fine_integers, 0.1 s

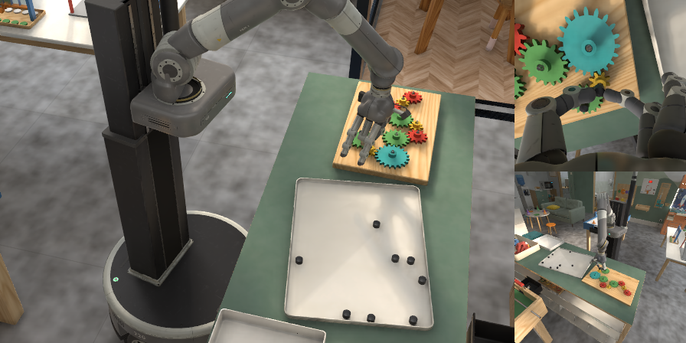R 559 280 71, -1 -4 -100, -21 -98 4, 12, tips 0 -19 158, 30 108 169, 0 16 160, -30 109 169. Base. Camera 950 -1252 1350, -34 66 -67, 89 46 0
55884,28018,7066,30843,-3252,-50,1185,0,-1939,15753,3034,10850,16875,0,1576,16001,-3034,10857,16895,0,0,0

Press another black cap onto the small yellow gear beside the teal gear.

55831,28013,7017,30852,-3247,-47,0,0,-1715,15625,3034,10916,16847,0,1113,15789,-3034,10911,16870,15,0,4
